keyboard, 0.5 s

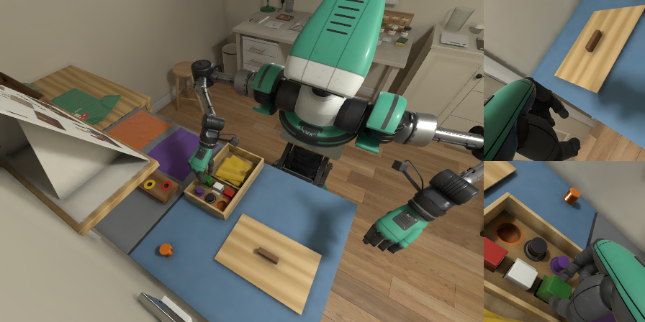R -158 691 492, 0 100 1, -53 1 -85, 11, tips 16 28 124, 15 63 126, 7 45 63, -10 42 56, -22 42 51. L 346 608 222, -1 100 0, 88 1 47, 18, tips 15 -24 124, 15 -70 126, 7 -43 74, -10 -40 66, -22 -39 59. Base. Camera 1534, -2 77 64, 100 3 0

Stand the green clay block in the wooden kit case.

R> a2 f5 s1 q2 x11
